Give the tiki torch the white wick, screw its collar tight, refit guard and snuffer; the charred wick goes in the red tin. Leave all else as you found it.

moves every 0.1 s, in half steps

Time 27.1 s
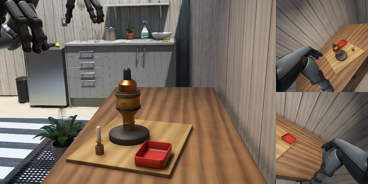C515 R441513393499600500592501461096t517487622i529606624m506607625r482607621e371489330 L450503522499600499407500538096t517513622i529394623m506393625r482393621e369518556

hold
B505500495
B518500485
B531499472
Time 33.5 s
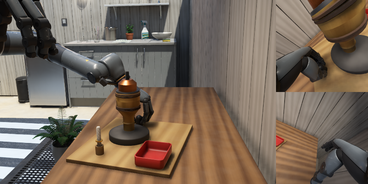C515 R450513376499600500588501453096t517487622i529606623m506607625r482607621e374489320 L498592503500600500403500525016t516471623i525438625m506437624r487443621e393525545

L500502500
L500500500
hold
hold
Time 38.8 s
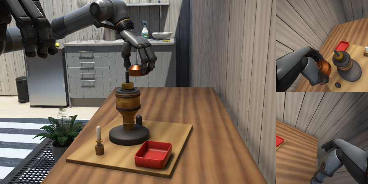C515 R450513377499600500588501453096t517487622i529606623m506607625r482607621e374489320 L499546495500600499423500563050t517486623i527420624m506419624r485426621e400518543

L561556487500518500500
L558558476500518500500
L540550481499512498500e540448472
L520538490499508498500e521458480
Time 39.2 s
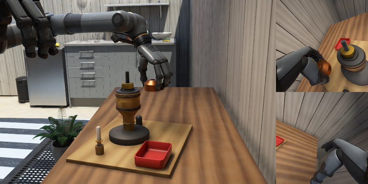C515 R450513376499600500588501453096t517487622i529606623m506607625r482607621e374489320 L511558491500600499431500572050t516486623i527420624m506419624r485426621e411507537

L508536492500508500500e519464480
L509532495499506498500
L512532499499506498500e516502491
L512534497500506500500e515540502
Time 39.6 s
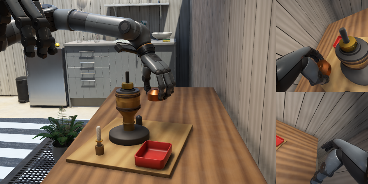C515 R450513376499600500588501453096t517487622i529606623m506607625r482607621e374489320 L513564491500600500434500576050t516486623i527420624m506419624r485426621e415503534

L512552492500510500500
L511590495500518500500
L509608493499520498500
L505600495499516498500
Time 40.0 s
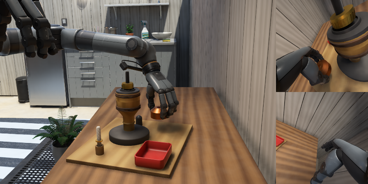C515 R450513377499600500588501453096t517487622i529606623m506607625r482607621e374489320 L515583489500600499444500583050t516486623i527420624m506419624r485426621e419521534

L501572498500510500500t502484498
L500536500
L498512501
hold
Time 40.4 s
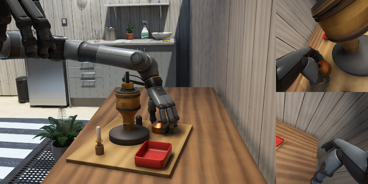C515 R450513376499600500588501453096t517487622i529606623m506607625r482607621e374489320 L516593489500600499449501586050t517486623i527420624m506419624r485426621e421529532

hold
hold
L501504502500498500500t501491500i500505500m500504500
Lt500499500i500501500m500501500
